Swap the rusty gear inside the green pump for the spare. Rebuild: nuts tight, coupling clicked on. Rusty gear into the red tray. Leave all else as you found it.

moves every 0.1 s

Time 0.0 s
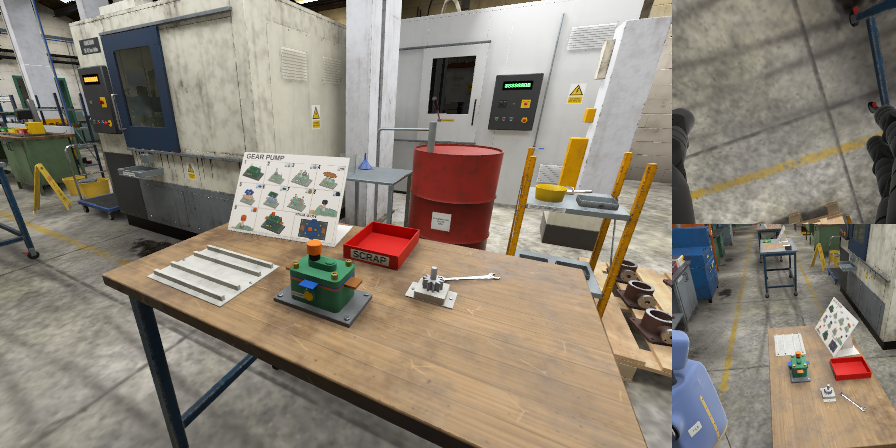C521 R698584270500600499441500581152t500408677i515590678m485590678e653481171 E553521

R499498500
R499497500
R498493500e502497501
R498487500e502490501
R498480501e502484501
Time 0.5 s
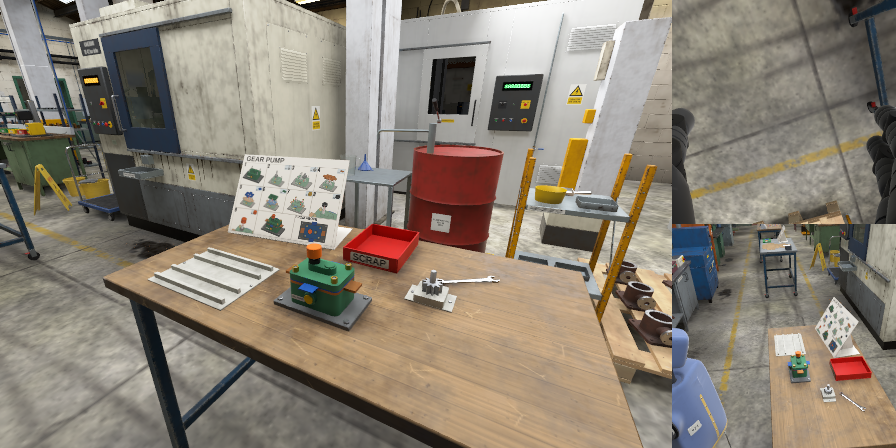C521 R698584270499600499441500581152t500408677i515590678m485590678e653481171 E553521

R498476501e502481502
R499471500e501478502
R499471500e500477501
R499474500e501479501
R498475500e502480502
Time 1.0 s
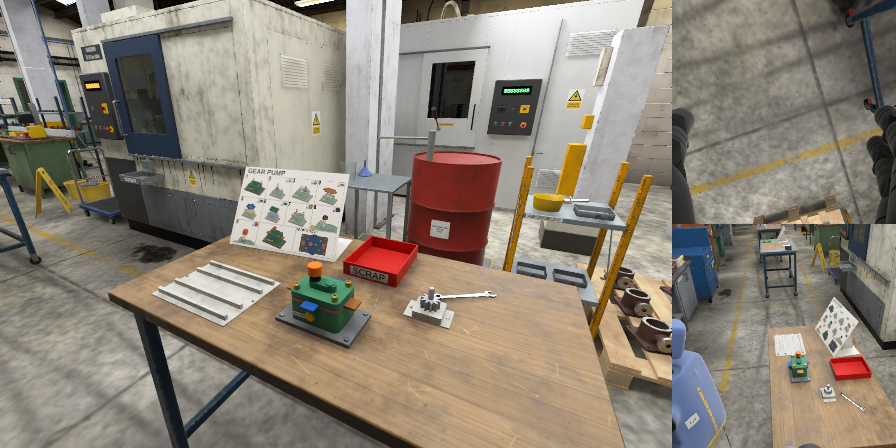C521 R698582270500600500441500581152t500408677i515590678m485590678e653480171 E553521

R498475500e502480502
R498477500e502481501
R498478500e502481502
R499477500e502481502
R499478501e502481502
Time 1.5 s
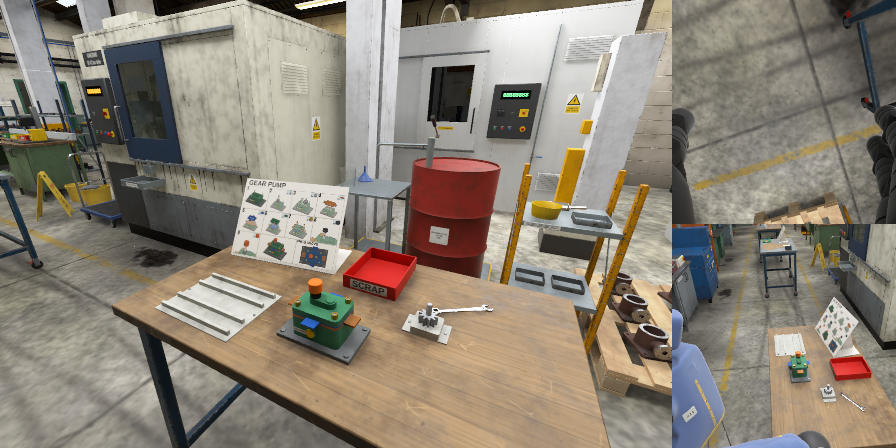C521 R698582270499600499441500581152t500408677i515590678m485590678e653481171 E553521

R498478501e502481501
R498477500e502480501
R498474500e502479501
R498476500e502480501
R498476500e502480502
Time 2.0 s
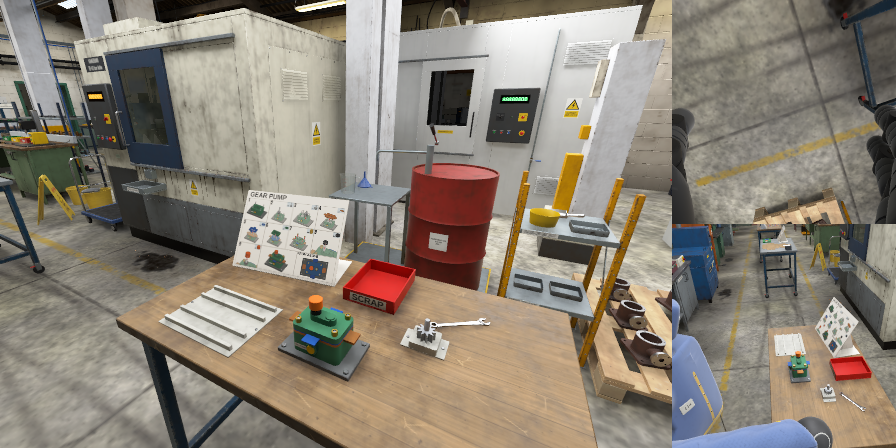C521 R698583270499600499441500581152t500408677i515590678m485590678e653481171 E553521

R499477500e502481502
R499477501e502481501
R498482500e503483501
R498488500e503488501
Re503496501
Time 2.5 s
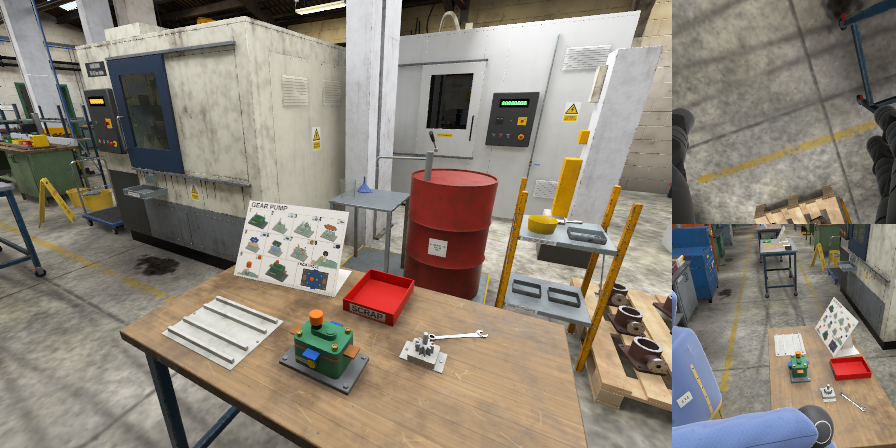C521 R698584270499600499441500581152t500408677i515590678m485590678e653481171 E553521

hold
hold
hold
hold
R498497500 B499502502
B498509507
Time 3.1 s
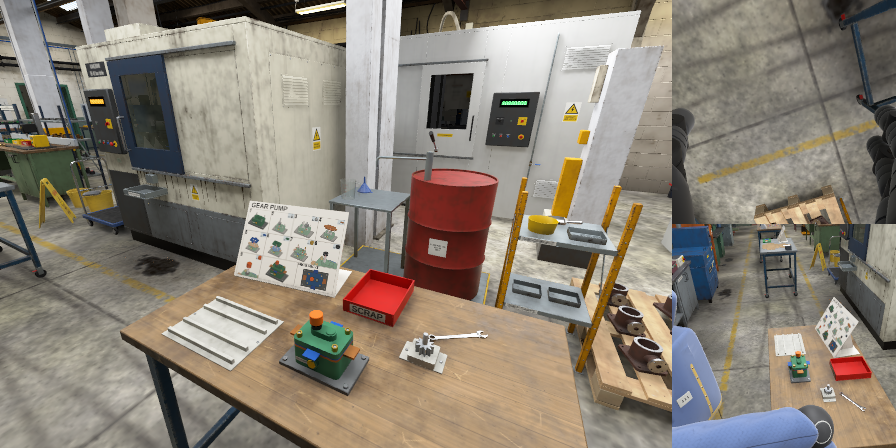C521 R698584270499600500441500581152t500408677i515590678m485590678e653481171 E553521

B495518515
B492528523
B489537532
B487545539
B484552545
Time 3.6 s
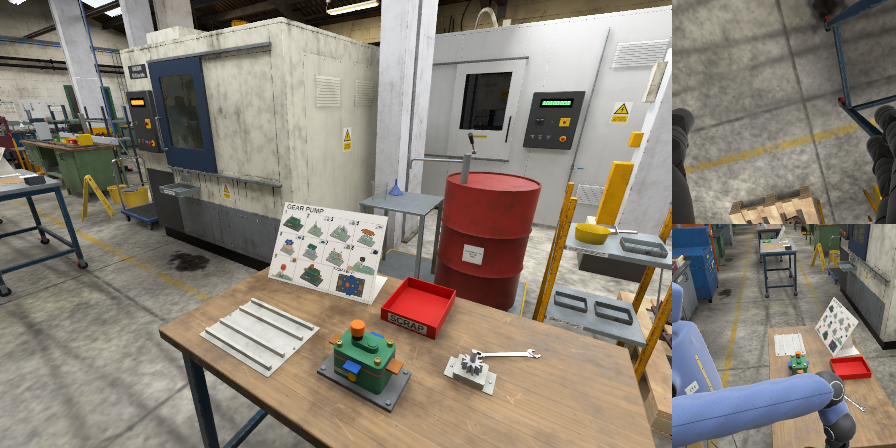C521 R697584271499600500441500581152t500408677i515590678m485590678e652480172 E553521

B482558549
B481563554
B480567557
B479568558
B478569559
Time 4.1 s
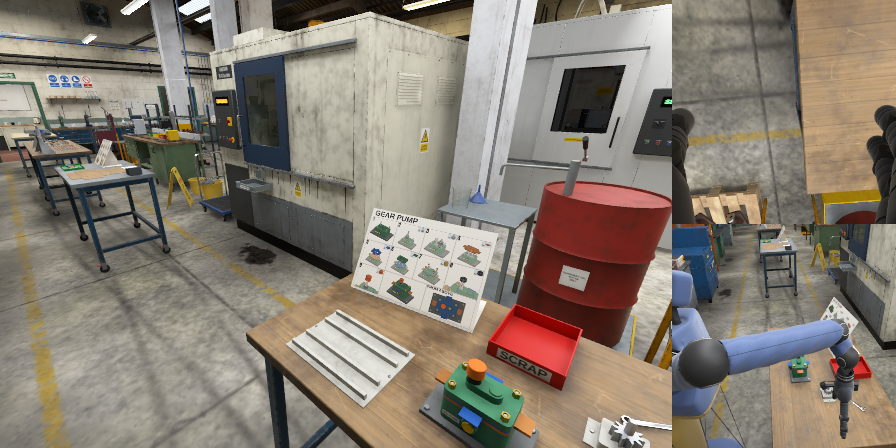C521 R698584270499600499441500581152t500408677i515590678m485590678e653480171 E553521

B479567558
B480564555
B482560551
B483555547
B486548541
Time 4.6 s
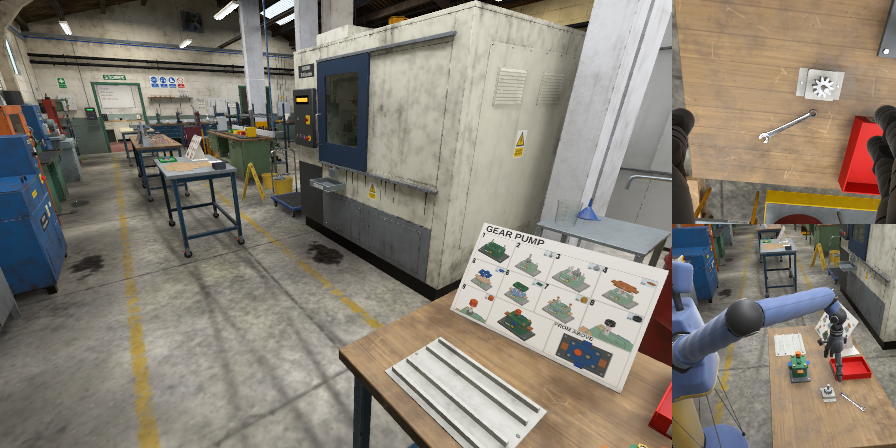C521 R698584269500600499441500581152t500408677i515590678m485590678e652481174 E553521

B488540534
B491531526
B494521518
B497511509
hold
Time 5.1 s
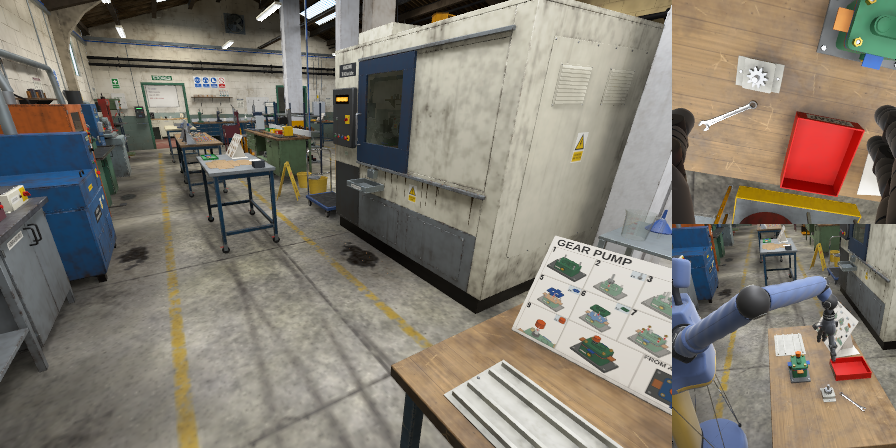C521 R699584269500600499441501581152t500408677i515590678m485590678e654481170 E553521

hold
hold
hold
hold
hold
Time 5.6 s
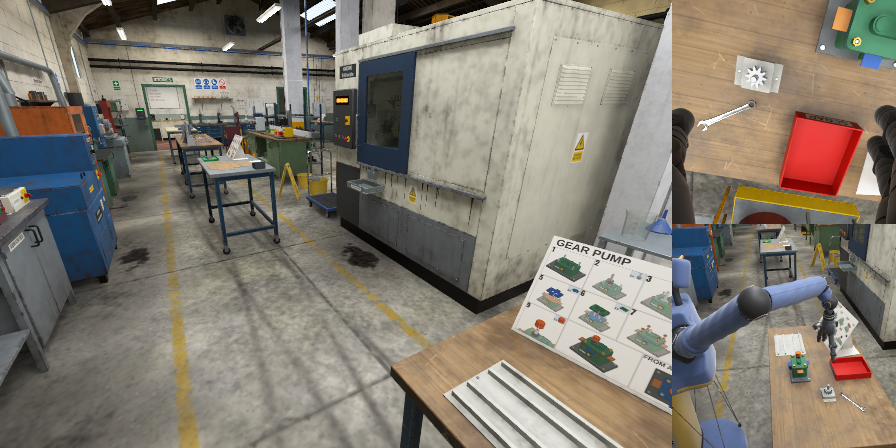C521 R698584270499600499441500581152t500408677i515590678m485590678e653481171 E553521

hold
hold
E491503
E469511
E437523
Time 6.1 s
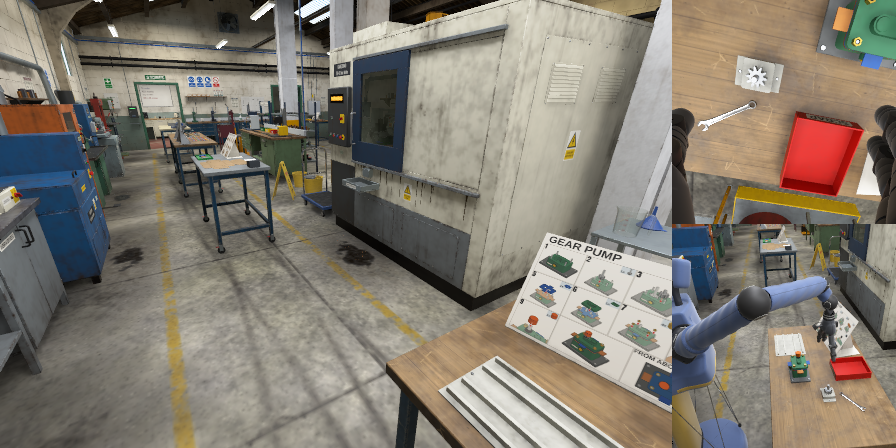C522 R696584276499600499439500579152t500408677i515590678m485590678e655480176 E551522

E403535
E374545
E355552
E349554
E356552
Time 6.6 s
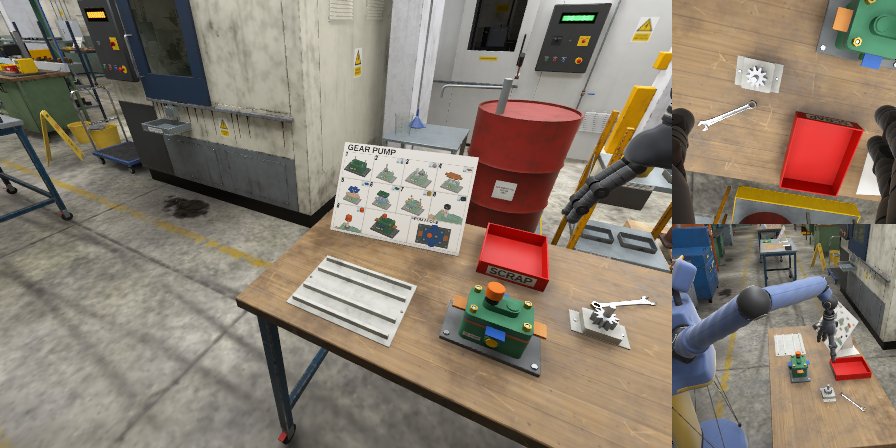C535 R630578381500600499404500528152t500408677i515590678m485590678e654475275 E516535

R498498499 E375544
E405534
E443520
hold
hold
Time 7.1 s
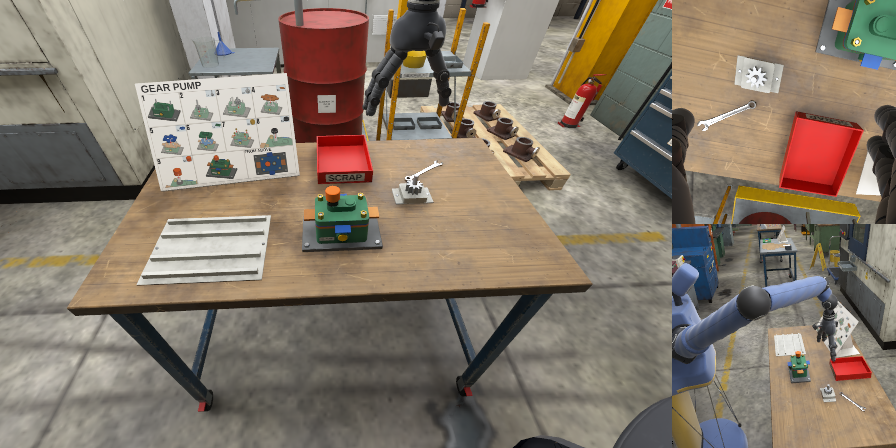C545 R544574424500600499402500481152t500408677i515590678m485590678e614470341 E488544

hold
hold
hold
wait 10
R492503493t500504500i500496500m500496500
R484508487t500512500i500488500m500488500
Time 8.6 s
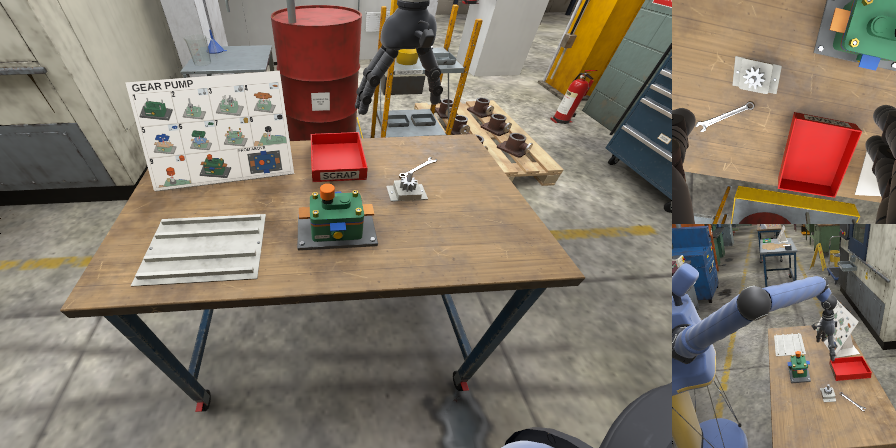C545 R540575423500600499402500480152t500411677i515587679m485587679e613471343 E488545

R475513479
R468518473t500510499i500490499m500490499
R461522467t500508499i500490499m500490499e492508510
R457525465t500507500i500489500m500489500e488507511
R455525463t500506500i500488500m500488500e486509513
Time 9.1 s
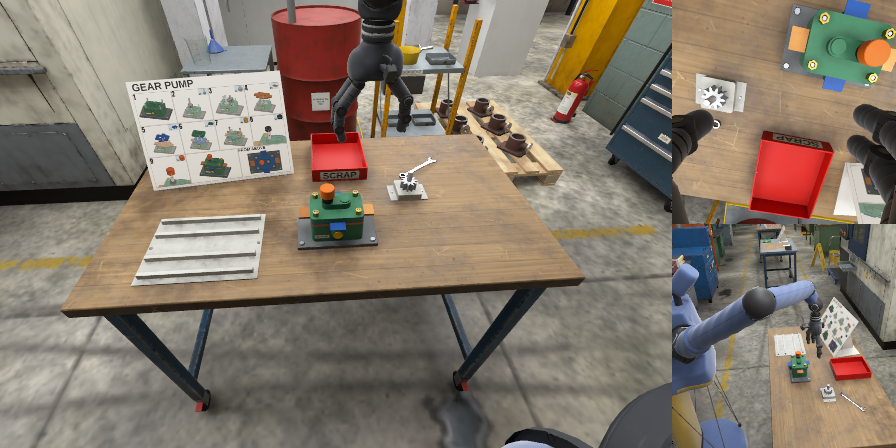C545 R522586409501600500402501480120t500426677i515569678m485569678e609473347 E488545

R456525464t500506500i500487500m500487500e485511515
R461522467500500501500t500507500i500488500m500488500e485510514
R464520470t500508500i500488500m500488500e485510514
R470517474t500508500i500488500m500488500e486509512
R474515477t500509500i500488496m500488496e487509511
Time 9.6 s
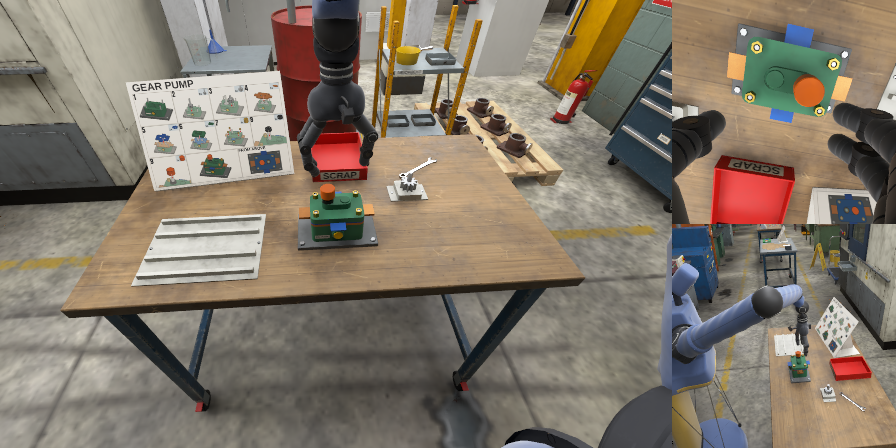C545 R503597394501600500402501480091t500437677i515550678m485550678e600476353 E488545

R479511482t500509500i500488491m500488491e489507509
R484508486t500510500i500487484m500487484e492506507
R490504492t500510500i500490486m500490486
Rt500511494i500496492m500496492
Rt500512489i500498497m500498497
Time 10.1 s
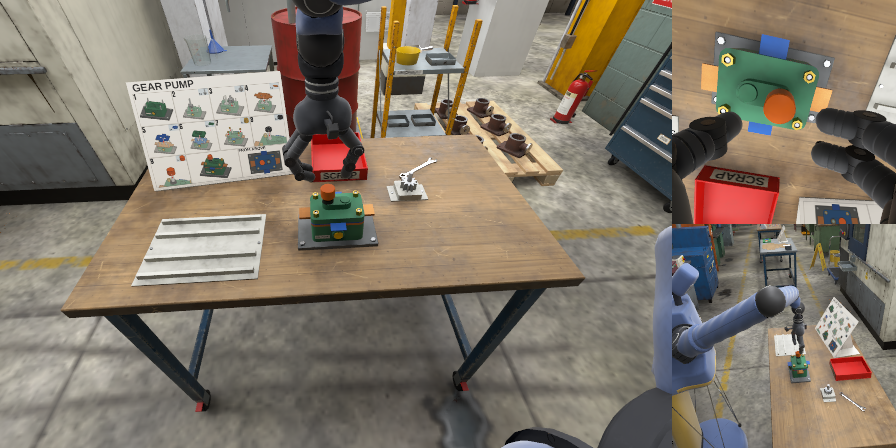C545 R498601389500600500402500480058t500454674i515534661m485534661e595478356 E488545

Rt500512484
Rt500511493i500497499m500497499
Rt500512501i500492497m500492497
R498498498t500498503i500501500m500501500
R498497497t500498494i500502500m500502500
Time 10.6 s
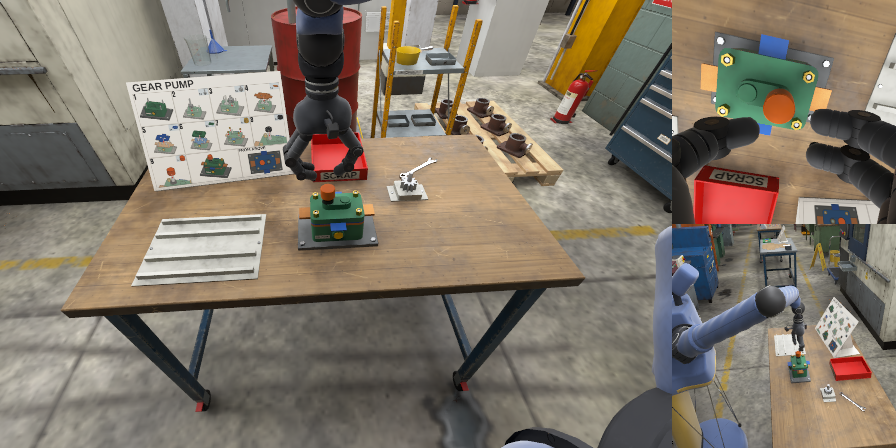C545 R498601389500600500402500480039t500468666i515529659m485529659e595478356 E488545

Rt500497493i500504501m500504501
hold
R499499499
hold
R499501498
R503508497
R505516496
